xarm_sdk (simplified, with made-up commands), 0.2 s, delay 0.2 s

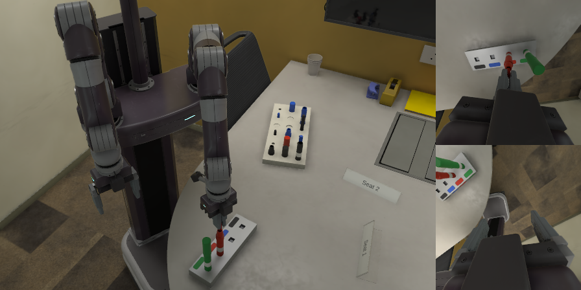R 342 -264 318, 0 0 -100, 0 -100 0, 94. L 467 -20 187, 1 1 -100, 5 -100 -1, 7. Base. Camera 1148 -443 1184, -64 40 -65, 54 84 -1
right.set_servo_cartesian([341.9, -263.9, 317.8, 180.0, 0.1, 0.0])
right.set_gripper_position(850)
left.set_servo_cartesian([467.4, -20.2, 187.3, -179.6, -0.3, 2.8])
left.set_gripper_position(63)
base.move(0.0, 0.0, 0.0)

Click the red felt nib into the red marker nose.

right.set_servo_cartesian([342.0, -263.9, 317.7, 180.0, 0.1, 0.0])
left.set_servo_cartesian([467.9, -20.3, 176.4, -179.6, -0.3, 2.8])
left.set_gripper_position(2)
base.move(0.0, 0.1, 0.0)
